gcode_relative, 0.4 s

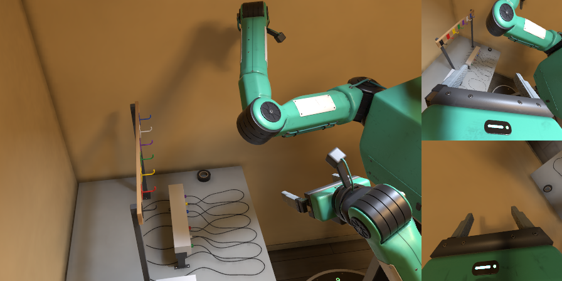R 205 -620 674, -45 -43 -78, 68 40 -61, 89. L 517 25 713, -15 -81 -56, -99 14 6, 110. Camera 983 425 1329, -37 -67 -64, -87 49 0

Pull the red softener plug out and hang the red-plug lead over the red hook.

T1 G91 G1 X25.5 Y-14.9 Z-16.4 A-15.0 B21.3 C-9.7 S82.9
